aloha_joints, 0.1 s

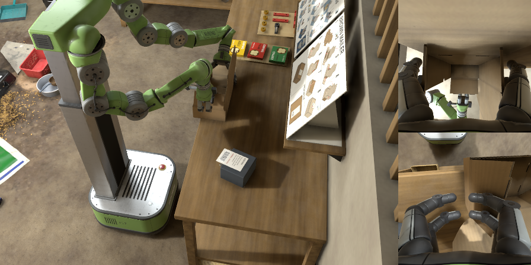R joints -30 -10 58 69 133 141 69, 451 49 917, 6 17 -98, 2 99 17, 19, tips 18 -21 133, 18 15 131, -18 15 131, -18 -15 131. L joints 41 19 32 26 157 157 -104, 454 309 836, -2 -86 -52, 100 -2 0, 126, tips 18 85 141, 18 -85 140, -18 -87 139, -18 86 138. Torso joints 722. Base. Camera 740 -1252 2286, -16 63 -76, 98 21 -4
[0.712, 0.330, 0.565, 0.449, 2.737, 2.748, -1.824, 1.00, 0.018, 0.085, 0.141, 0.018, -0.085, 0.140, -0.018, -0.087, 0.139, -0.018, 0.086, 0.138, -0.520, -0.176, 1.018, 1.206, 2.315, 2.456, 1.210, 0.15, 0.018, -0.021, 0.133, 0.018, 0.015, 0.131, -0.018, 0.015, 0.131, -0.018, -0.015, 0.131, 0.722, 0.000, 0.000, 0.000]

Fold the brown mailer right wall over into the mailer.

[0.711, 0.308, 0.622, 0.419, 2.727, 2.761, -1.832, 1.00, 0.018, 0.084, 0.141, 0.018, -0.085, 0.140, -0.018, -0.085, 0.139, -0.018, 0.085, 0.139, -0.567, -0.212, 0.953, 1.294, 2.456, 2.229, 1.412, 0.38, 0.018, -0.032, 0.131, 0.018, 0.035, 0.130, -0.018, 0.031, 0.131, -0.018, -0.031, 0.131, 0.716, 0.000, 0.000, 0.000]
